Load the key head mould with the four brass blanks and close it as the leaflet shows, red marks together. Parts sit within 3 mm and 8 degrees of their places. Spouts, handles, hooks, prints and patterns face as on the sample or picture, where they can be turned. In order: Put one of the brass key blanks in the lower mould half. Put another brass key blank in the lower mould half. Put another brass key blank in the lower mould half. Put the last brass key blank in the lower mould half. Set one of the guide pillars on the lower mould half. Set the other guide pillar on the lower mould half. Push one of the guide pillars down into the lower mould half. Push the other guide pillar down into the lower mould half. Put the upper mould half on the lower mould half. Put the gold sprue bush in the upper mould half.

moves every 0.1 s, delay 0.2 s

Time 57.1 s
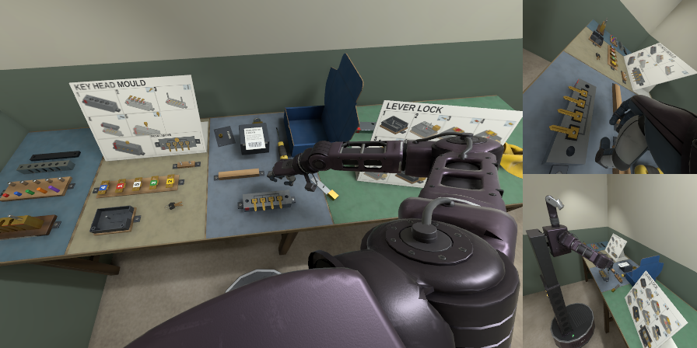C558 R516649336500600500405500531014t515521591i514558593m506536563r491534555l482532550e589573302 E479558

Rt500473506i504522505m500549533
Rt498483500i505511500m501542515
Rt499492499i503505499m501524502
Rm501509499
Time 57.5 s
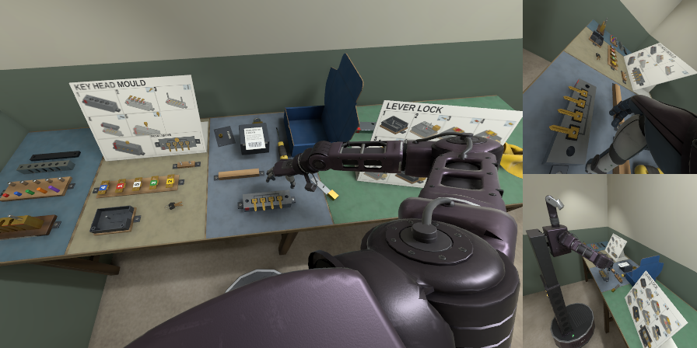C558 R516649336500600500405500531074t514494604i517586605m504574606r491534555l482532550e589573302 E479558

hold
R499500500t500503501i500497501m500497500
R499500504500503500500t500515501i500485501m500488500
R499500510500506500500t500516501m500488500
R500499518500511500500i500488500m500488500
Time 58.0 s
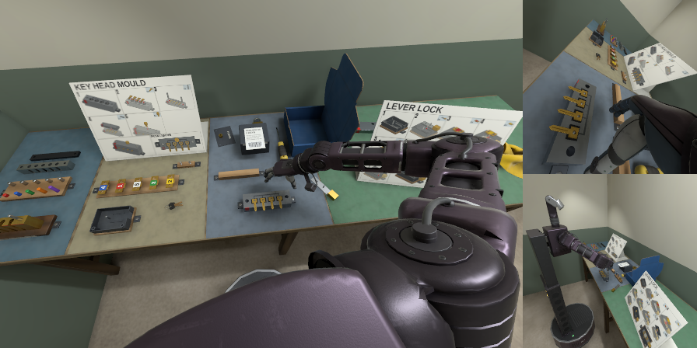C558 R516649336500600500405500531081t513490603i520588604m505589605r491534555l482532550e589573302 E479558

R500499525500514500500t499510500i500490500m500488500
R500499530500517500500t499514500i500488500m500488500
R500500531500518499500t500514500i500489500m500488500
R500500531501518499500t500502500i500499500m500497500
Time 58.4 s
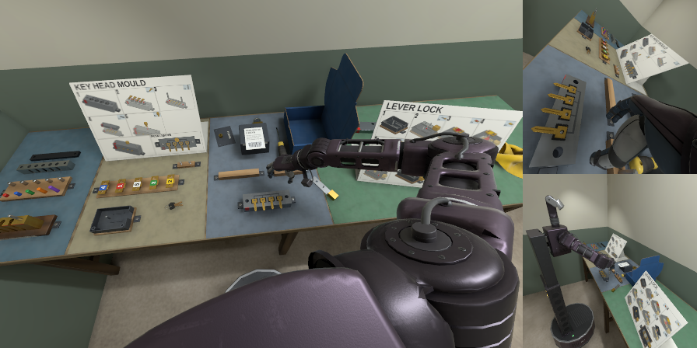C558 R516649342500600500410500543054t513506605i520572605m505574605r491534555l482532550e588574303 E479558

R500500528501516500500t501505499i500498499m500497499l500500499
R500500522501513500500t500500499i500498500m500497500l500501500e492503506
R500499516500510500500t500505499i500495499m500496499
R499499509t500508498i500494499m500495499r500500498l500500498
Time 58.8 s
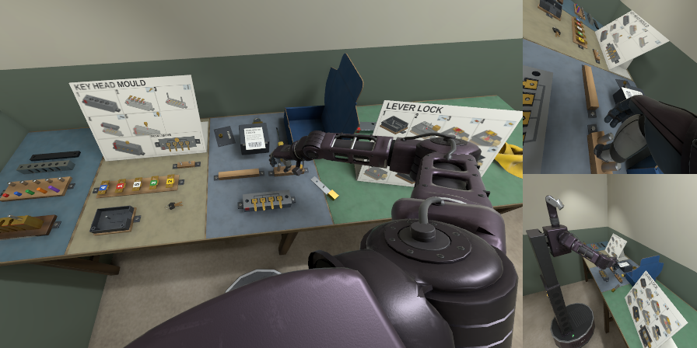C558 R516649354500600500421500562036t513516605i520564605m505564605r491534555l482532550e584577305 E479558

Rt500499500i501500500m501500500r500500501l500499500
Rt500503500i500499500m500498500r500499500l500499500
Rt500497501i500502501m500501501r500500501l500500501
Rt500504500i500498500m500498500l500501500
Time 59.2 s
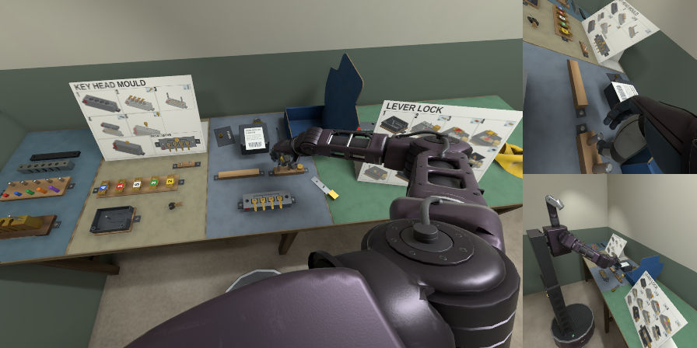C558 R516649358500600500427500569024t513522603i520558604m505560604r491534554l482533549e582577307 E479558

Rt500499500i500501500m500500501
Rt500505499i500497499m500497499r500500499
Rt500498501i500500501m500499500r500500501l501500501
Ri500500501
R500503499t500501501i500497501m500497501r500500501
R501513499t500504500i500498500m500498500r500500499l500500499
R501521498t500502500i500496500m500498500r500500499l500500499
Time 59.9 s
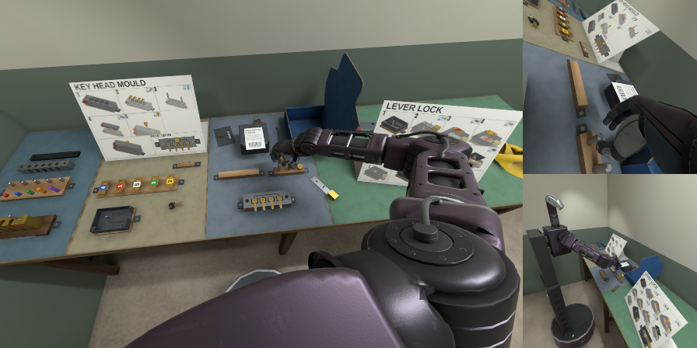C558 R516649358500600500427500569025t513521604i520559606m505558605r492534556l482533550e582577307 E479558

R500522499501501500500t500503499i500497499m500498499
R500516499t499500500i500498500m500499500
R499508499t500499500r500500501l500500501
Rt500499500
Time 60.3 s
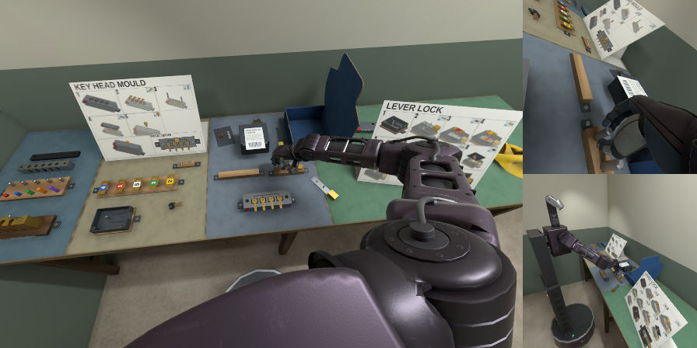C558 R517656358500600500428500569018t513525604i520554605m505555605r492534555l482533550e581580306 E479558

hold
Rt500504500i500494499m500495500
hold
Ri500494500m500495500
Rt500504500i500496500m500495500
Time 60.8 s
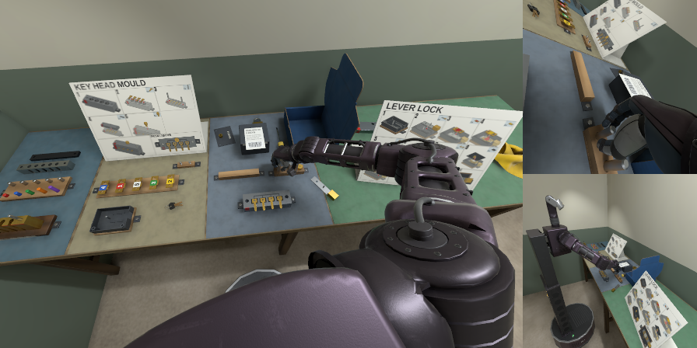C558 R517657358500600501428499569017t513525604i520553606m505554605r492534556l482533550e580582306 E479558

Rt500504500i500496500m500495500
Rt500504500i500499500m500495500
Rt500502499i499498499m500499499
Rt501506498i499496499m500498498r500500498l500500498
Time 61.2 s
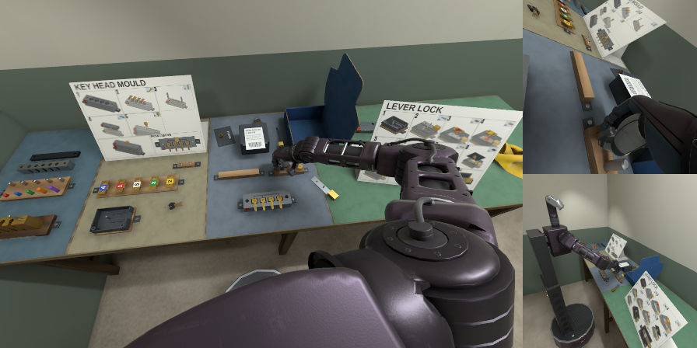C558 R517657358500600501428499569007t513528605i520547606m505548606r492534556l482533550e580582306 E479558

Rt501509497i499495498m499497498l501500498
Rr500500497
Ri499495498m500496498l501500498
Rt501507498m500497499r500500498
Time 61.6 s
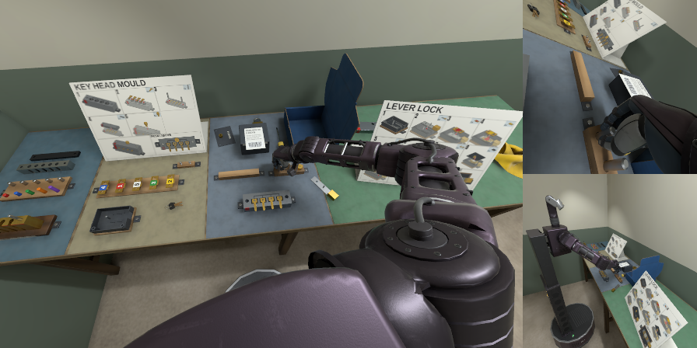C558 R517657358500600501428499569006t513529604i520547606m505548605r492534554l482533549e580582306 E479558

Rr500500498l500500498
Rr500500498l500500498
Rr500500498
R499499499
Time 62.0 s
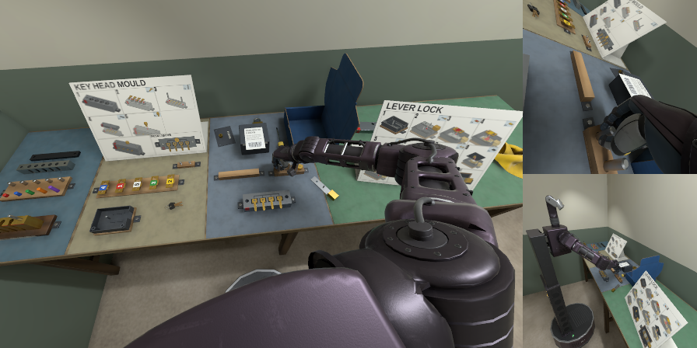C558 R517657358500600501428499569005t513529604i520547605m505547605r492534552l482533546e580582306 E479558

R499494499r500500498l500501498
R499486499
R499478499
R498473497
R489474488t501509497m500496498r500501499l500501499
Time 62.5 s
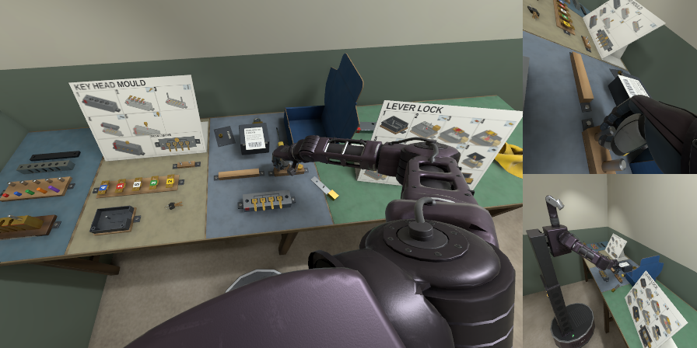C558 R517655358500600501428500569005t513529604i520547605m505547605r492534549l482534544e581581306 E479558

R478478475
R467485463
R462493456r500501499
R460498453
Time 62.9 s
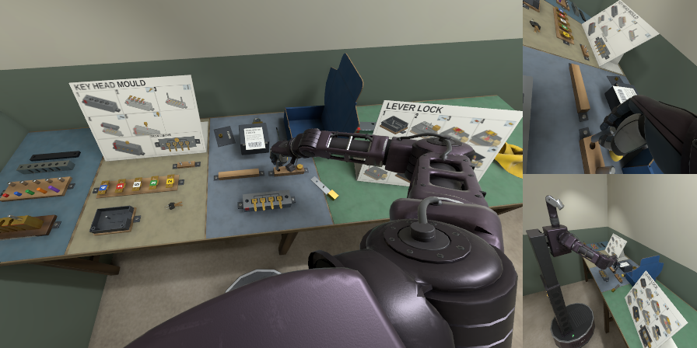C558 R513646354500600501428499569005t513530604i520547605m505547605r492534548l482535543e583578305 E479558

R460500453
R461499455e479522502
R462500457
R471505467
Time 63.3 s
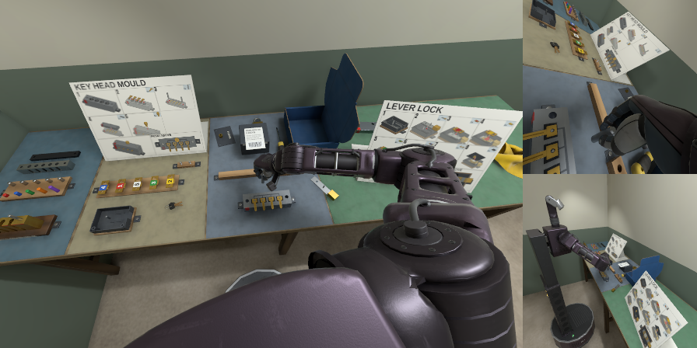C558 R499644337500600501428499569005t513530604i520547605m505547605r492535548l482535543e579585305 E479558

R481512478499499500500
R492512490
R497506496
hold
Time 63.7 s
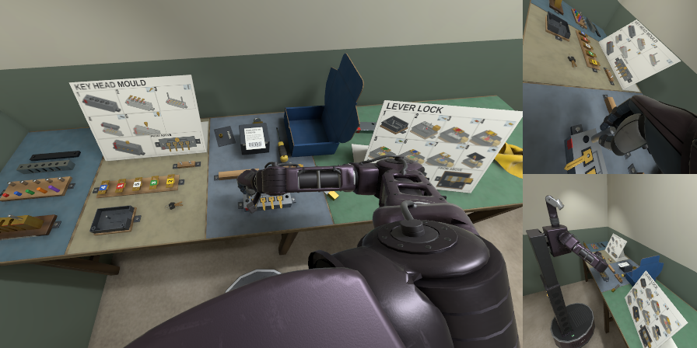C558 R488646324500600501428500569005t513530604i520547605m505547605r492535548l482535543e572593305 E479558

hold
hold
R499501499501500500500
R499503499
R499505499501500500500
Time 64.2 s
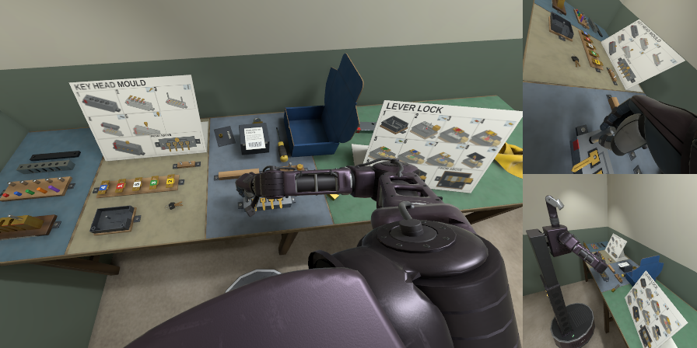C558 R487648323500600500427500569005t513530604i520547605m505547605r492535548l482535543e571594304 E479558

R499505499
R500505499
R500504499
hold
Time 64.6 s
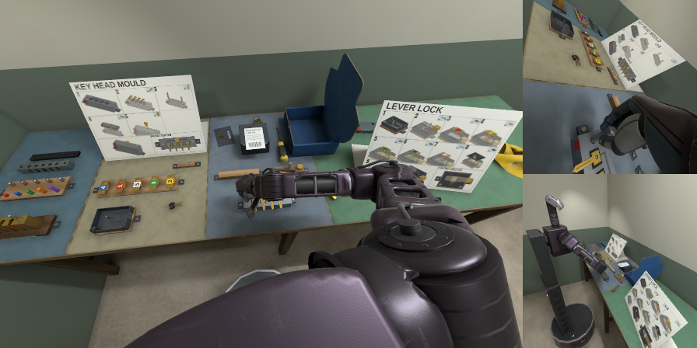C558 R487649323500600501427499569005t513530604i520547605m505547605r492535548l482535543e571595304 E479558

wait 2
R499502499t500504499i499497499m500498499
Rt500501500i500500501m500500501
Rt500498500i500502500m500502500
Rt500496500i500504500m500504500
hold
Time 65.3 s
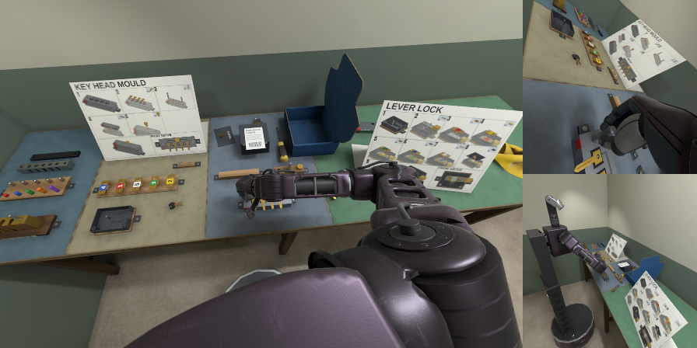C558 R487650323500600502427499569006t512529604i520547606m505547605r492535548l482535543e571596303 E479558

Rt500498500m500503500
R499499500i500503500m500503500r500500501l500500501
Rr500498503l501498503
R499496500t500494500i500507500m500507500r500499505l500498504
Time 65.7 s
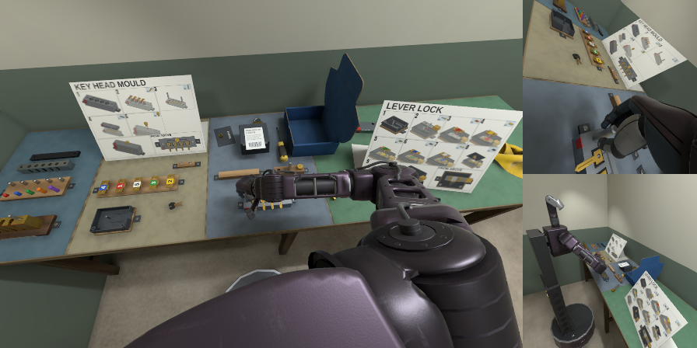C558 R487651323500600501427499569013t512526604i520551606m505551605r492535548l482535543e571596303 E479558

R499491499r500499503l500499502
R500483499r500500502l500500501
R500475500r500500502l500500501
R508474508501502500500
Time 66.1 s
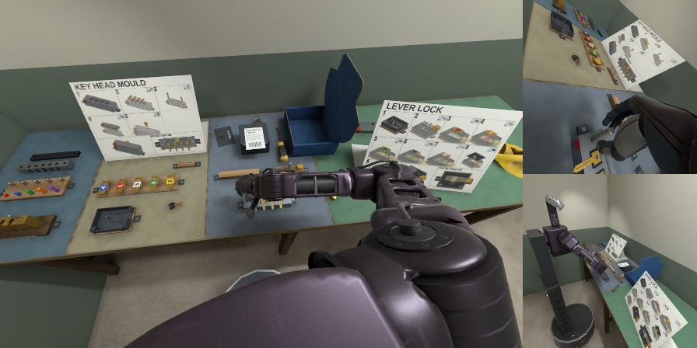C558 R487648323500600501427499569024t512521604i520557606m505558605r492534552l482533546e571595303 E479558

R521481519500506500500l500500501
R533491529499509500500r500500502l500500501
R539498535499510500500l501500503
R541501537500510500500e524476496
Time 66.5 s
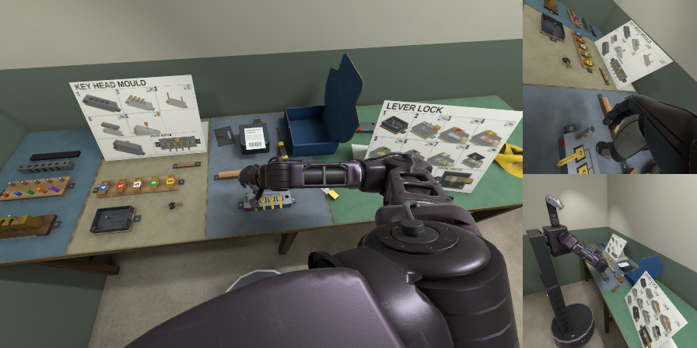C558 R492640328500600502431499572026t512520604i520558606m505559605r492534554l482533548e575591305 E479558

R541502537500510499500l500500501
R540502537500510499500
R540505537500510499500
R539510535500507500500
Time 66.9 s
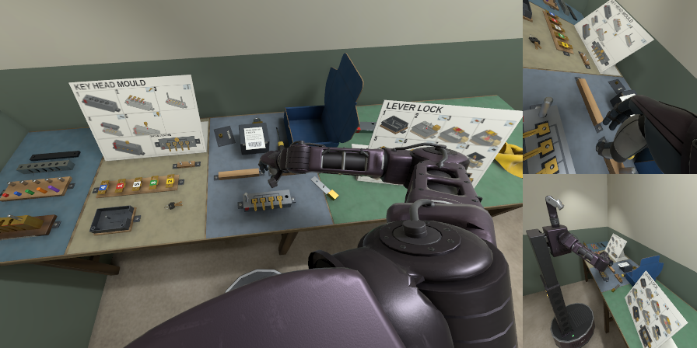C558 R507640342500600501441500581026t512520604i520558606m505559605r492534555l482533550e583582303 E479558

R536516532500504500500
R530518526
R521515519
R512509512
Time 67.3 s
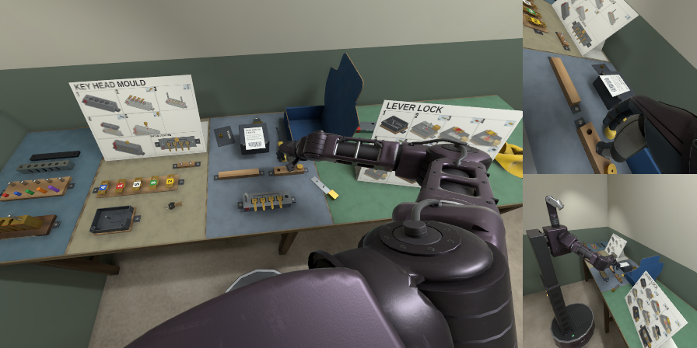C558 R522645355500600500448500585026t512520604i520558606m505559605r492534555l482533550e587577302 E479558

R505504505
hold
hold
R499500499
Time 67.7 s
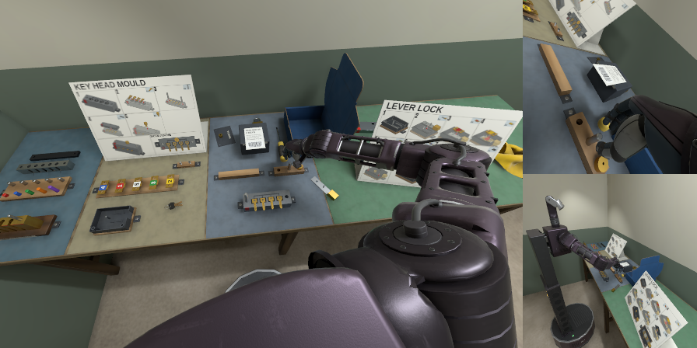C558 R527648359500600500448500585026t512520604i520558606m505559605r492534555l482533550e587577302 E479558

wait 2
R499510498t501502500i499498500m500499500
R499520497t501506499i499496499m500497499r500500499l501500499
R499523498t500501500i500498500m500499500r500500501l501500500
R500518499t500505499i500497499m500497499r500500499
